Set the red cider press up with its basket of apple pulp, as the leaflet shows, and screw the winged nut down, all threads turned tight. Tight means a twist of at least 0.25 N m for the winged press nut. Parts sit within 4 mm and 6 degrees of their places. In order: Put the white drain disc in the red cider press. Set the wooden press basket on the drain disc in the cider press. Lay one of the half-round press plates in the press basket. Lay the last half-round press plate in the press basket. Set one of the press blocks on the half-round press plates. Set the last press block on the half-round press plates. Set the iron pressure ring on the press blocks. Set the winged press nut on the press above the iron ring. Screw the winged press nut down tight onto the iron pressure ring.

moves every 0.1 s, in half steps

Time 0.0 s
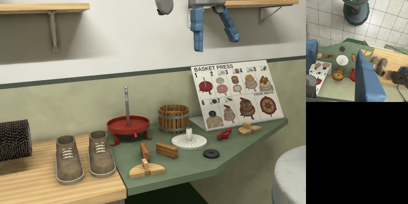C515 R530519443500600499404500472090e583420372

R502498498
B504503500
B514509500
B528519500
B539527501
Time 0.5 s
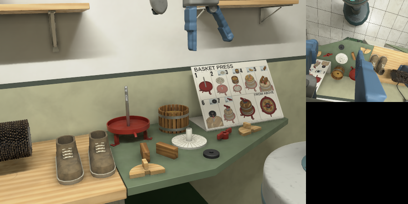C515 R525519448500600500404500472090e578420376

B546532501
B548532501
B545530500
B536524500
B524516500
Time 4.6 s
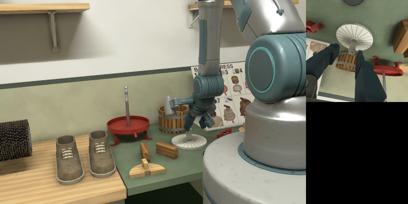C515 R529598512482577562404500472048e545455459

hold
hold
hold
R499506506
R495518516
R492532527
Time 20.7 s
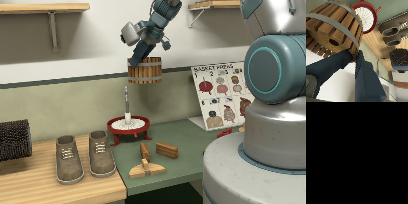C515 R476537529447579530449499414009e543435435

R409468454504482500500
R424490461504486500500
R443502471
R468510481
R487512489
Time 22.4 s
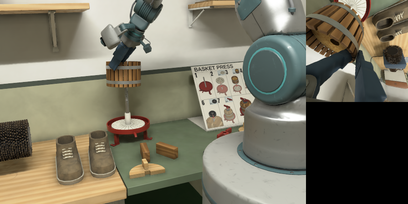C515 R460539521445579526457500410010e536437433

R506492499
hold
hold
R504480498
R506472497506500497500
R506476497508500497500
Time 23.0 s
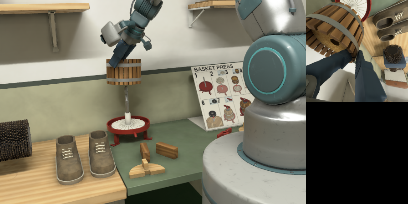C515 R460536521445579527457501410010e536436432

R506494495510498497500
R508504497514496497500
R510506497516494495500
R510504495512496495500
R508500497508498495500
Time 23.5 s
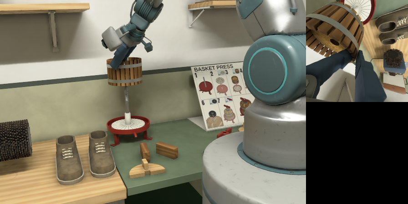C515 R461538521446578532460509409010e536435431

R506498499506500497500
R506496501
hold
hold
hold
R504498498
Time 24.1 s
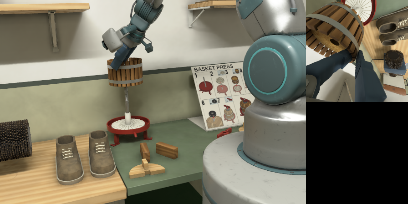C515 R462539521447578532460510409010e536435431

R504504498506500499500
R502510498
R502510498
R504510500
R504510500
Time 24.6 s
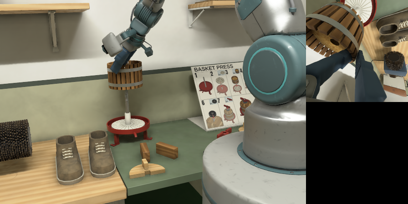C515 R461543521447578533460511409010e535436433

R506516497
R504522498
R504538498
R504552498
R504564498502500500500
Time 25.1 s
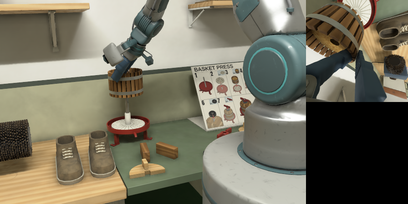C515 R461552521446578533460511409010e533440437

R504564498
R506560497
R506554497
R504540498
R504530498
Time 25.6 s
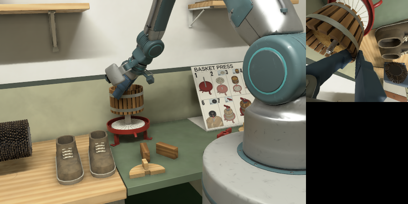C515 R462568521446578533460510409010e529447444

R504522498
R504522498
R504528498
R504536498
R504534498
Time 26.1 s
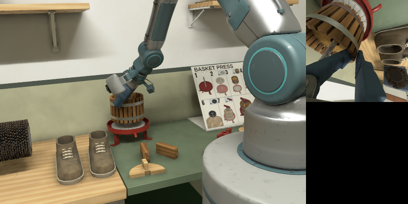C515 R462577521446578533460511409010e527452449

R504528498
R504516498
R504510498
hold
hold
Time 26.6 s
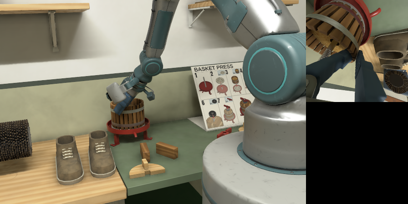C515 R462583521446578533460511409010e525455451

R502500500500500500512
hold
hold
hold
hold
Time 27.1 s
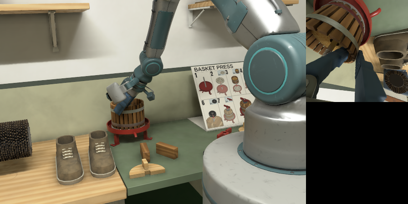C515 R461583521446578532460510409022e525455451

hold
R506482495502500502500
R509464493504502502500
R513446493506502503500
R515440491506502503500
